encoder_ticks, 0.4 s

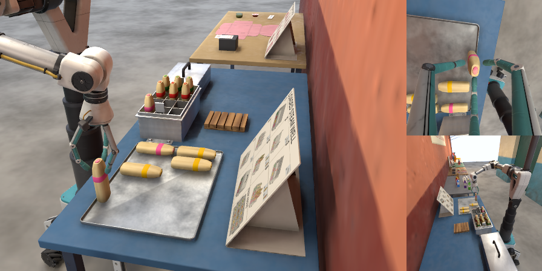R joints 103 67 -123 96 -87 75 37, 448 -381 117, -11 -4 -99, -98 18 10, 50, tips 0 -32 200, 27 16 199, -26 16 199. Torso joints 429. Base. Camera 1107 -1009 689, -41 77 -49, 89 46 -1
3223,2809,646,3142,1062,2896,2471,50,0,-32,200,27,16,199,-26,16,199,429,0,0,2048

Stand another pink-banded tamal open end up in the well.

3211,2784,644,3112,1084,2915,2512,52,0,-33,200,28,17,199,-28,16,199,429,0,0,2048
